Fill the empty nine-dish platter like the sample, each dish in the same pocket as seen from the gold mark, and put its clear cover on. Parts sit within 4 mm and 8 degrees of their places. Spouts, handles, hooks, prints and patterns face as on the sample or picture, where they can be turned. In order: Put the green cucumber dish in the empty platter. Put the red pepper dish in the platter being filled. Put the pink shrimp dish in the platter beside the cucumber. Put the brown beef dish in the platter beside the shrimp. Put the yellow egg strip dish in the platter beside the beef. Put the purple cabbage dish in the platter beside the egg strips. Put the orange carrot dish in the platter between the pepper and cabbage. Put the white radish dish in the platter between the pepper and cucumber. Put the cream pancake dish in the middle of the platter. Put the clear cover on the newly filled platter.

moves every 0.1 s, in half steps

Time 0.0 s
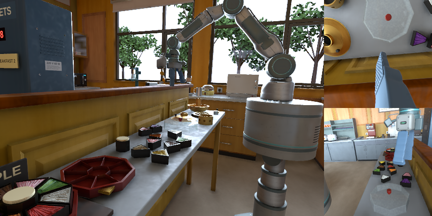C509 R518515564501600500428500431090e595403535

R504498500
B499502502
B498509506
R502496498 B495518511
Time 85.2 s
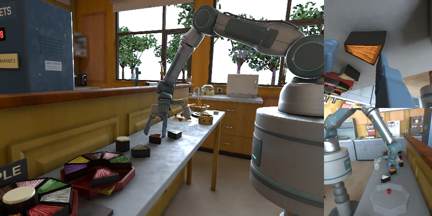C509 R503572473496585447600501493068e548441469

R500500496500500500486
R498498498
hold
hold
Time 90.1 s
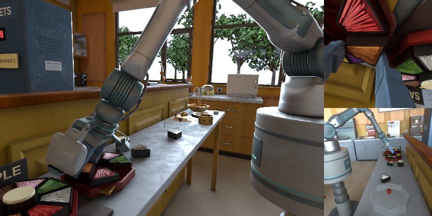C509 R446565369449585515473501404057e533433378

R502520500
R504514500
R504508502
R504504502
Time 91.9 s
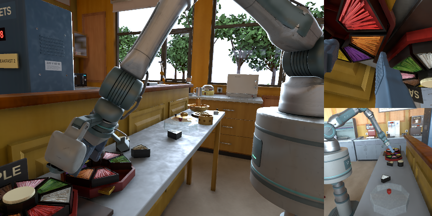C509 R446563369449585515474501404067e533432378

R515470523498504500500
R527488546498510500500
R543498573500512500500
R554498593500514500500
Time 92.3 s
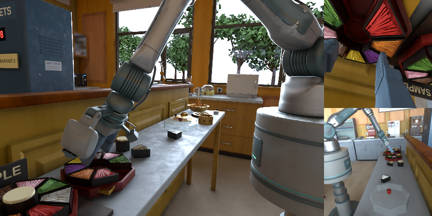C509 R451560378450585517468500405067e535427382

R562498602500516500500
R563498604500516500500
R561498604500516500500
R561500606500516500500
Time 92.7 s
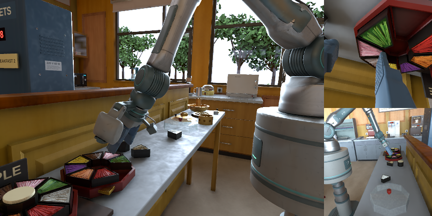C509 R463560399452585522458499409067e537420393

R561498604500516500500
R563500604502516498500
R561498604502516500500
R561498604500516500500
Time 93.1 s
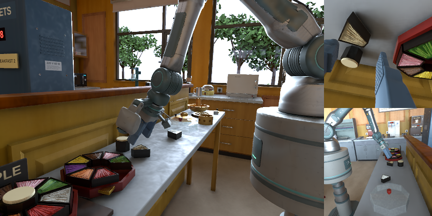C509 R477560424455585527447499415067e540416405

R563498604500514500500
R561498604502514500500
R561500602502516498500
R561500602500516498500
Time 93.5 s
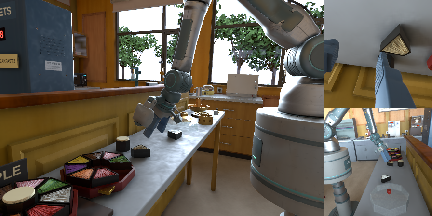C509 R489560445459586531438499421067e543414418

R563498604500516500500
R563498604500516500500
R561498602502516500500
R561498602502516498500
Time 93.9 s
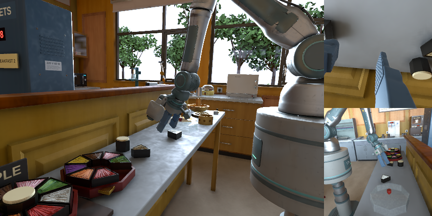C509 R502560467462586535430499428067e548413433

R561498602502516498500
R560498600500516500500
R554500589500516500500
R545504573502514500500
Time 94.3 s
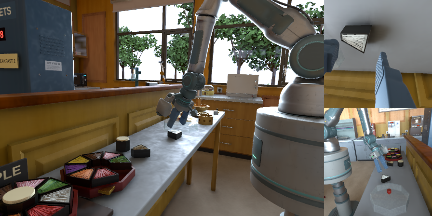C509 R513561488467586539423499437067e555413447

R529512544
R513516519502504498500
R504510504
hold
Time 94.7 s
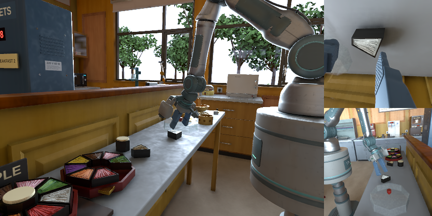C509 R516564492469586540421500439067e556416452

hold
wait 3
R500498496
hold
hold
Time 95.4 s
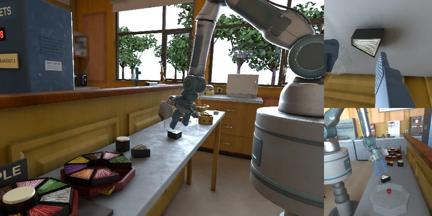C509 R516564492469586540421500439067e555416452

hold
R500508502
R496518506
R495528510
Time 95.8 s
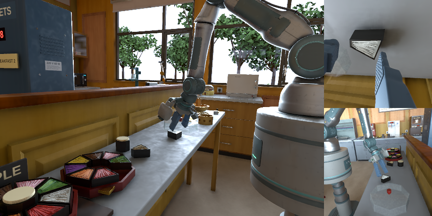C509 R515566493469586540421500439067e554418453

R493530512
R493526510
R492518506500500502500
R496508502
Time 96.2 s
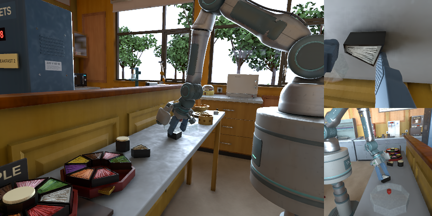C509 R514572495469586540421500439067e551423456

R500500500500500500486
R502498500
R504498500
R504498500
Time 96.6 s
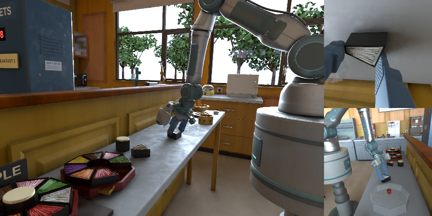C509 R514572496469586540421500439058e551424457

hold
hold
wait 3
R502482498
R500464496500498500500
